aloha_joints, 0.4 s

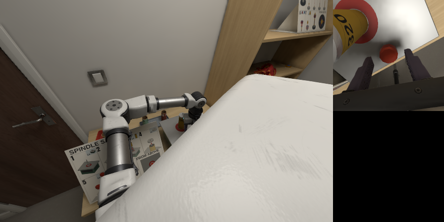R joints 21 98 95 100 83 84 -77, 410 -486 172, 0 0 -100, -69 -72 0, 57. Torso joints 685. Base. Camera 226 -62 705, 51 -56 -66, -74 -67 0
[0.363, 1.704, 1.659, 1.751, 1.452, 1.461, -1.338, 0.52, 0.685, 0.000, 0.000, 0.000]

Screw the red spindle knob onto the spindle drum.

[0.362, 1.669, 1.696, 1.753, 1.491, 1.421, -1.348, 0.52, 0.685, 0.000, 0.000, 0.000]
